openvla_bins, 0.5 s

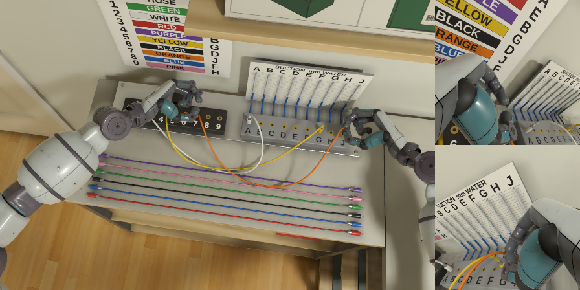R 359 -45 1065, -86 4 51, 15 -93 34, 0, tips 22 49 134, 28 66 136, 9 56 78. L -49 -110 1061, 90 27 33, -15 93 -35, 3, tips 24 -41 133, 27 -75 136, 8 -54 93. Base. Camera 1094, -1 -35 -94

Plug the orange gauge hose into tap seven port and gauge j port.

128 134 148 126 141 122 0 128 128 128 128 128 128 128 128 128 128 128 128 128 128 128 6 128 128 128 128 128 128 128 128 128 128 128 128
